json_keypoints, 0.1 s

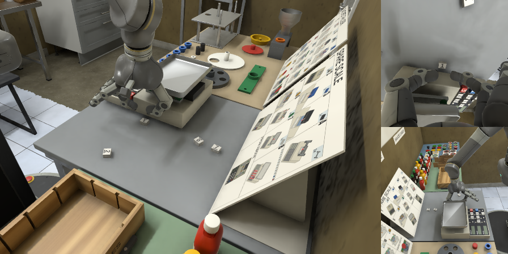R 466 270 54, -11 13 -99, -96 -29 7, 24, tips 0 -25 158, 30 124 157, 0 22 160, -30 124 157. Camera 847 -178 470, -35 69 -63, 86 50 7
{"arm": {"points": [480.0, 254.8, 172.3, 487.5, 276.3, 52.5, 445.3, 263.7, 55.7], "thumb": [0.0, -25.3, 157.9], "index": [30.3, 124.3, 157.0], "middle": [0.0, 22.2, 160.0], "ring": [-30.3, 124.4, 157.3]}}

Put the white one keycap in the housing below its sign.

{"arm": {"points": [478.6, 261.0, 156.5, 487.0, 283.1, 36.8, 444.7, 269.9, 39.6], "thumb": [0.0, -25.1, 158.0], "index": [30.3, 124.2, 157.0], "middle": [0.0, 22.3, 159.9]}}
